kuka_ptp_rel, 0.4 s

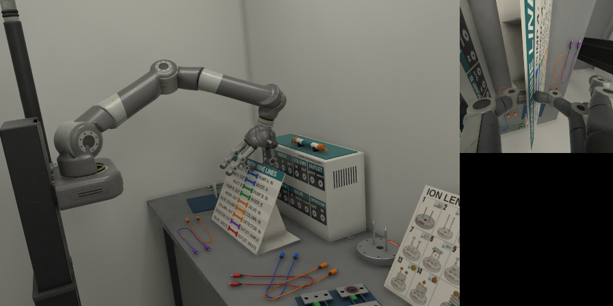R joints -24 64 -59 76 18 109 108, 636 -42 230, -28 19 -94, -96 -1 29, 0, tips 0 -18 157, 30 106 171, 0 5 158, -30 106 171. Torso joints 961. Base. Camera 2 -1414 689, 36 90 -25, 91 -40 -11

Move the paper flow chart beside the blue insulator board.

PTP_REL {A1 -4.30, A2 -4.10, A3 -2.38, A4 9.34, A5 2.57, A6 -5.43, A7 -1.51}
SET_index({index_x 0.0, index_y -4.7, index_z 2.8})
SET_ring({ring_x 0.0, ring_y -4.7, ring_z 2.8})
